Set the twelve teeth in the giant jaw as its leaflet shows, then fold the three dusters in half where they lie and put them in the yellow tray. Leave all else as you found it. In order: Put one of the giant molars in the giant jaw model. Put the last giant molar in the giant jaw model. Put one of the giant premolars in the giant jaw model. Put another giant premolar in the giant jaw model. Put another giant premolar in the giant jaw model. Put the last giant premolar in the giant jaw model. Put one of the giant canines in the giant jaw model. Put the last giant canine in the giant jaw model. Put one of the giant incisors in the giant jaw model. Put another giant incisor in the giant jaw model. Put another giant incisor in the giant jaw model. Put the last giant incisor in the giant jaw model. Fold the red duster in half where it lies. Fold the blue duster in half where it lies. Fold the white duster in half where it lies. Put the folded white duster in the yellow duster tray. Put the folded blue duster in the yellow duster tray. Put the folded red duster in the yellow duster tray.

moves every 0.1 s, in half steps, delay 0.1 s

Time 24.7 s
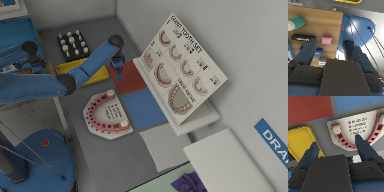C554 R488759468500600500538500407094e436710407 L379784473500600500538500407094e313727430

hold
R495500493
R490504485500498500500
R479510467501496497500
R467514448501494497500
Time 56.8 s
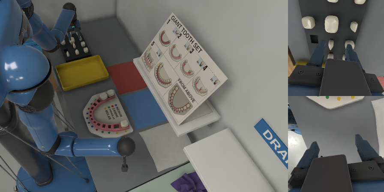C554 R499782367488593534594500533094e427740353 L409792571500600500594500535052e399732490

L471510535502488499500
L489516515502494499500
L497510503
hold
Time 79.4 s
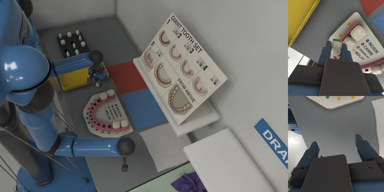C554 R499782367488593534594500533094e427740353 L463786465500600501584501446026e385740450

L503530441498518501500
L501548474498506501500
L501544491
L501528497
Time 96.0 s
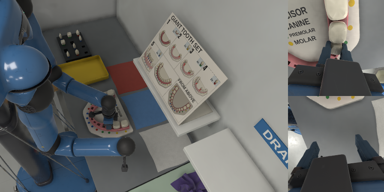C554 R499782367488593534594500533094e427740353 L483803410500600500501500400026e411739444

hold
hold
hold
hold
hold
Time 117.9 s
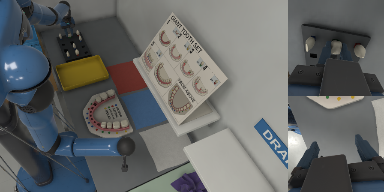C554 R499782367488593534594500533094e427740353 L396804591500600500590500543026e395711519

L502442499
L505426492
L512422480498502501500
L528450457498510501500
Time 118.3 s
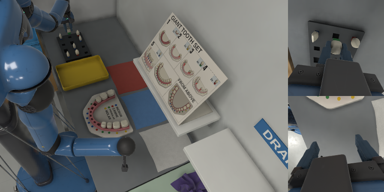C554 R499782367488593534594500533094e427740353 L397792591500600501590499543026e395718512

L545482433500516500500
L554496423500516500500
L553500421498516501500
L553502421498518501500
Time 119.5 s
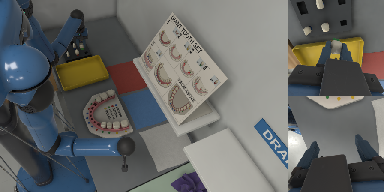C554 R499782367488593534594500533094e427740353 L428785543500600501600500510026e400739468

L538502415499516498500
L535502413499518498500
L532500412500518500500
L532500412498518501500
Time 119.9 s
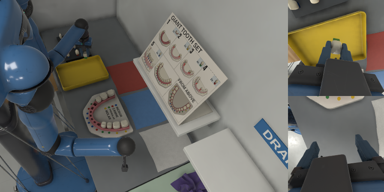C554 R499782367488593534594500533094e427740353 L436785523500600501600500497026e396740456

L531502413497518499500
L528502412499518498500
L527502410499516498500
L525500409497516499500
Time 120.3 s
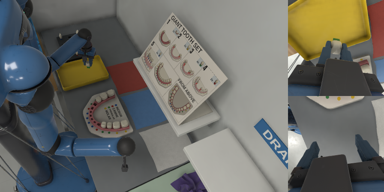C554 R499782367488593534594500533094e427740353 L443785504500600501599500483026e388740447

L523500410497518499500
L525502409500516500500
L525502409500516500500
L525502409497516499500
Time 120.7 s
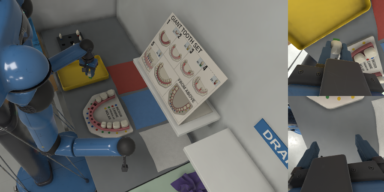C554 R499782367488593534594500533094e427740353 L449785483500600501596501471026e380739444

L523502410497516499500
L523500410497516499500
L525502409497516499500
L525504411498516501500
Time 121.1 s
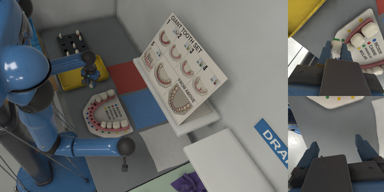C554 R499782367488593534594500533094e427740353 L454785463500600501591500459026e376739449

L523510416498516501500
L515530445498510501500
L510548475497504499500
L503542492
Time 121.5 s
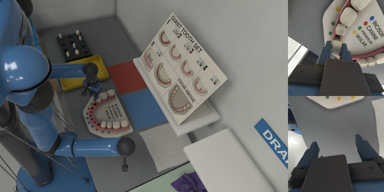C554 R499782367488593534594500533094e427740353 L458789446499600501586501449026e379739453

L499526498
L500512500
hold
hold
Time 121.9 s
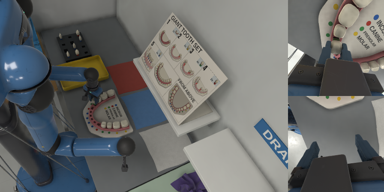C554 R499782367488593534594500533094e427740353 L458796445500600500586500449026e379739454

hold
hold
L500502500
L500504500500498500500
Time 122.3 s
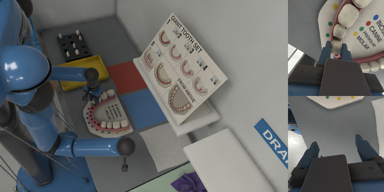C554 R499782367488593534594500533094e427740353 L459796445500600500586500449026e379739453

L500506500
L500506500
L500506500
L500504500
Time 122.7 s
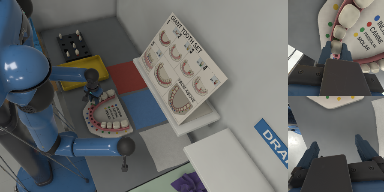C554 R499782367488593534594500533094e427740353 L459797445500600500587500450026e379739453

L500504500
L500504500
hold
L500500500
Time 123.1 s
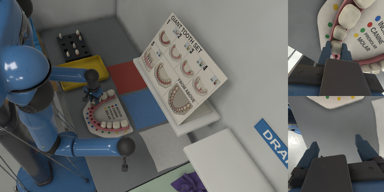C554 R499782367488593534594500533094e427740353 L459798445500600500587500450026e379739453

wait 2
L500502500
L500506500
L500510500
L500514500
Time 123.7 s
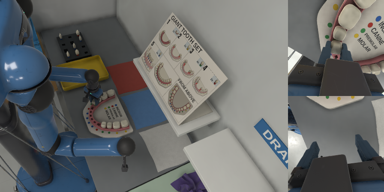C554 R499782367488593534594500533094e427740353 L459799445500600500587500450026e379739453

L500514500
L500512500
L500510500
L500508500
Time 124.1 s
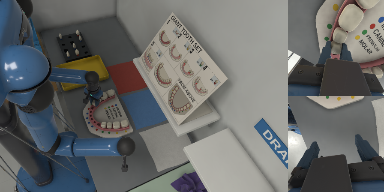C554 R499782367488593534594500533094e427740353 L459802445500600500587500450026e379739453

hold
hold
L500506500500500500514
hold
hold
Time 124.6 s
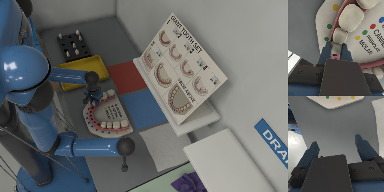C554 R499782367488593534594500533094e427740353 L459802445500600500587500450026e379739453

hold
hold
hold
hold
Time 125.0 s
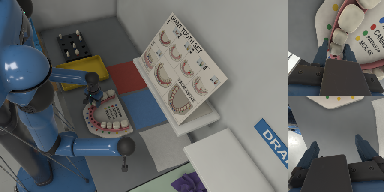C554 R499782367488593534594500533094e427740353 L459803445500600500587500450040e379739453

hold
L500488500
L500474500
L500458500
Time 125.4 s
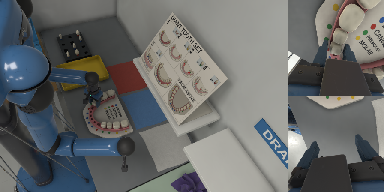C554 R499782367488593534594500533094e427740353 L459802445500600500587500450040e379739453

L498448505
L499456530500494500500
L501470558501486502500
L501486579501482502500
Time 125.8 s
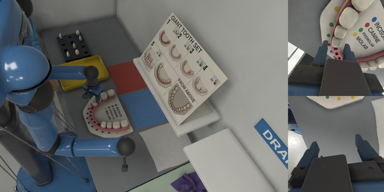C554 R499782367488593534594500533094e427740353 L459792448501600500587499451040e379739453

L501496592500480500500
L501498596500478500500
L499498597503478501500
L499500597503478501500
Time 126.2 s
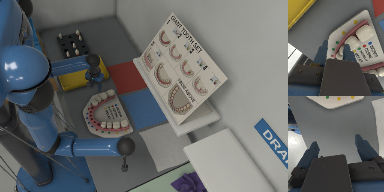C554 R499782367488593534594500533094e427740353 L459790467500600499594499465040e381740449

L501498596502478499500
L496498596502478499500
L493500597503478501500
L488500597503476501500
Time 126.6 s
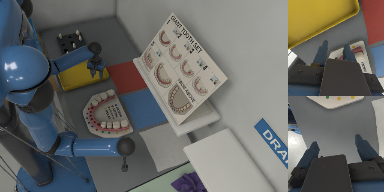C554 R499782367488593534594500533094e427740353 L458790488501600499598499482040e389740449

L483498595502474499500
L476498593500474500500
L469500591501476502500
L459500587503476501500
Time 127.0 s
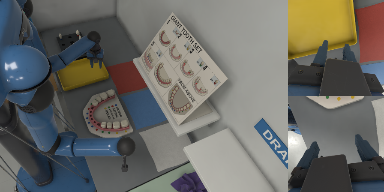C554 R499782367488593534594500533094e427740353 L454790509501600499600499501040e397740455

L450500582503478501500
L442500576501478502500
L435500570500478500500
L428500564502478499500
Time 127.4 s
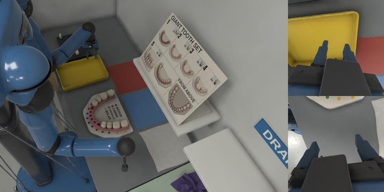C554 R499782367488593534594500533094e427740353 L443790528500600499598500518040e400740462

L424502559503478501500
L424502558501480502500
L427502554501480502500
L439506543501482502500
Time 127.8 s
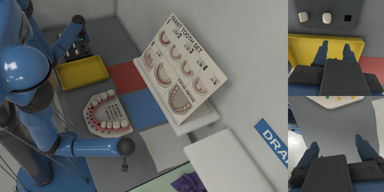C554 R499782367488593534594500533094e427740353 L427790541501600500594500534040e399739467

L457512532501488502500
L477524518501494502500
L492532507
L498534501
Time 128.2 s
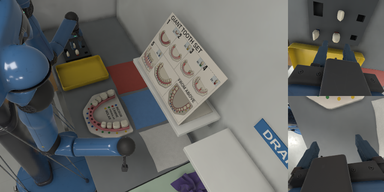C554 R499782367488593534594500533094e427740353 L417793548500600499590500543040e398738471

L500534500502500499500
L500536500
L500534500
L500526500
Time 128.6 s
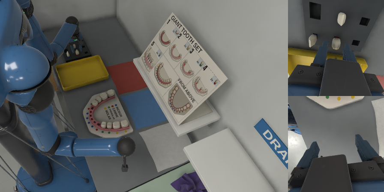C554 R499782367488593534594500533094e427740353 L417801549500600500590500543040e398738471

L500516500
hold
hold
hold
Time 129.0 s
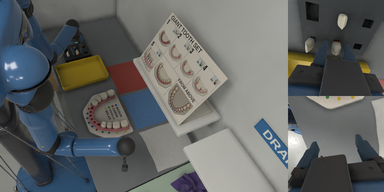C554 R499782367488593534594500533094e427740353 L417805549500600500590500543040e398738471

L500500500500500500460
hold
L500500500
hold
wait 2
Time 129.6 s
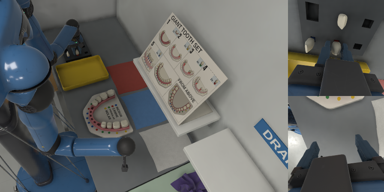C554 R499782367488593534594500533094e427740353 L417805549500600500590500543022e398738471

hold
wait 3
L500490500
L500478500
L500458500
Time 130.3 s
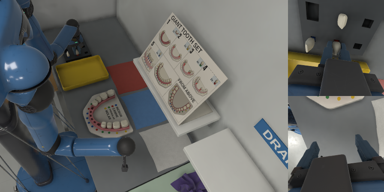C554 R499782367488593534594500533094e427740353 L417805549500600500590500543021e398738471

L502440499
L504428494
L512426487498506501500
L530450473498518501500
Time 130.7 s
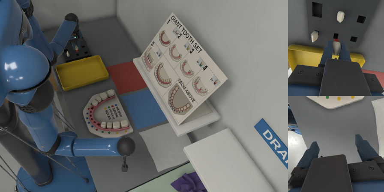C554 R499782367488593534594500533094e427740353 L417792548500600501590500543021e398739470

L548480458500528500500
L558496450500534500500
L559500447498534501500
L559502447497534499500
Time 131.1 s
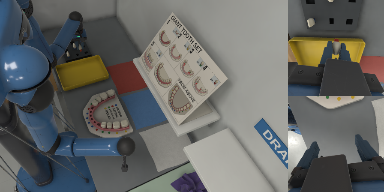C554 R499782367488593534594500533094e427740353 L427785540500600501597500525021e399739466

L559500447499534498500
L559500447499534498500
L559500447499534498500
L559500447500534500500
